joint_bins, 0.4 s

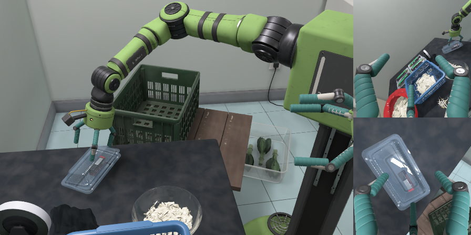R joints -39 89 17 88 -94 49 -19, 426 -571 817, 33 -6 -94, 28 -94 16, 102. L joints 49 30 -22 138 -117 64 6, 436 -5 1200, 49 -86 -11, -86 -47 -20, 102. Torso joints 694. Camera 878 123 1524, -62 -51 -59, -63 78 0

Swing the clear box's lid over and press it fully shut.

117 146 113 123 151 104 123 254 129 127 127 127 128 128 128 255 128
